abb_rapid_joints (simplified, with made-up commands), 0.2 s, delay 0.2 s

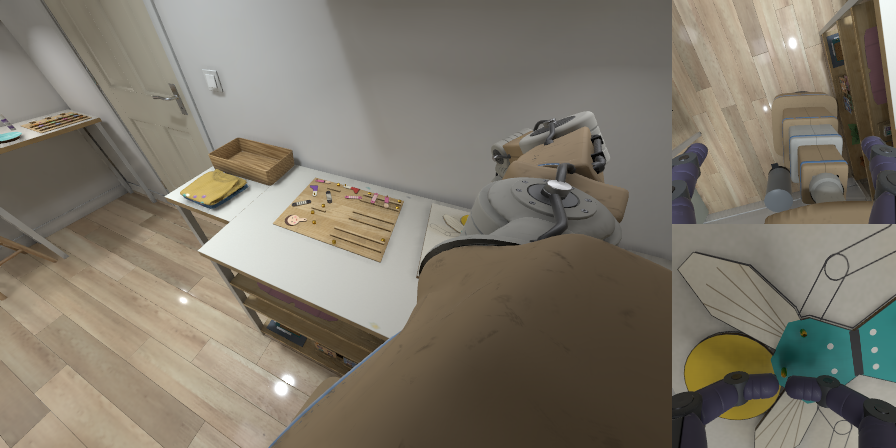R joints 87 97 -132 44 -54 32 -43, 44 -775 29, 1 0 -100, 0 100 0, 4, tips 0 -12 128, 0 9 127. L joints 156 0 -137 82 -57 69 -105, 384 142 410, 0 0 -100, 0 -100 0, 126, tips 0 75 146, 0 -74 147. Torso joints 514. Base. Head -50 45. Camera 71 -66 585, 45 -54 -71, -77 -64 0
T_ROB_R: MoveAbsJ [86.7,97.4,-131.6,43.8,-54.3,32.0,-43.1], v10, fine, tool0;
T_ROB_R: g_MoveTo 4.0;
T_ROB_R: Set_thumb [0.0,-11.9,127.5];
T_ROB_R: Set_index [0.0,8.6,126.8];
T_ROB_L: MoveAbsJ [155.5,0.0,-136.7,82.2,-57.2,69.5,-105.1], v10, fine, tool0;
T_ROB_L: g_MoveTo 126.1;
T_ROB_L: Set_thumb [0.0,74.6,146.0];
T_ROB_L: Set_index [0.0,-74.0,146.6];
Set_torso [513.7];
Set_base [0.0,0.0,0.0];
Set_head [-50.1,45.0];

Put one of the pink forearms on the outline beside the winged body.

T_ROB_R: MoveAbsJ [80.3,98.8,-122.1,44.8,-56.1,30.9,-39.7], v200, fine, tool0;
T_ROB_R: g_MoveTo 16.0;
T_ROB_R: Set_thumb [0.0,-16.3,129.9];
T_ROB_R: Set_index [0.0,15.5,130.6];
T_ROB_L: MoveAbsJ [155.5,-0.1,-136.8,82.1,-57.2,69.6,-105.2], v10, fine, tool0;
Set_head [-49.9,45.0];
